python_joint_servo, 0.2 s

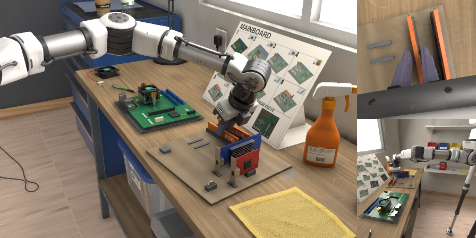R joints -19 94 107 69 -84 -100 34, 839 -40 843, -6 48 -88, 99 13 0, 16. Torso joints 626. Base. Camera 284 -861 1363, 40 80 -44, 89 -45 -1
arm.servo_j([-0.337, 1.641, 1.869, 1.197, -1.464, -1.739, 0.598])
arm.gripper.move(0.016)
torso.move(0.626)
base.move(0.000, 0.000, 0.000)

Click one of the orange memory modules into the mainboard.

arm.servo_j([-0.336, 1.640, 1.870, 1.197, -1.463, -1.737, 0.598])
arm.gripper.move(0.000)
